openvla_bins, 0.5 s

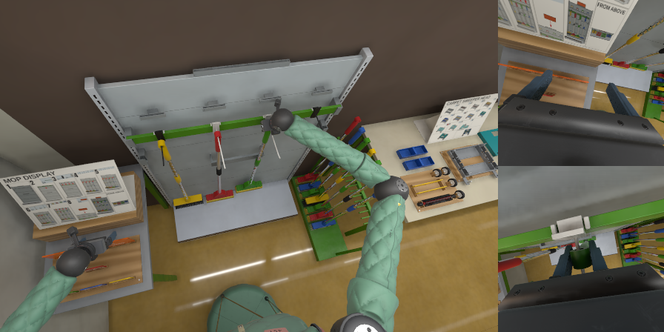R 93 -183 1175, -18 -1 98, 97 -18 18, 30. L -595 285 984, -20 -10 97, 97 -18 18, 102. Base. Camera 1355, 9 -41 -91

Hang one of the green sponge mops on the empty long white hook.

128 128 129 129 128 128 139 128 128 128 128 128 128 237 128 128 128
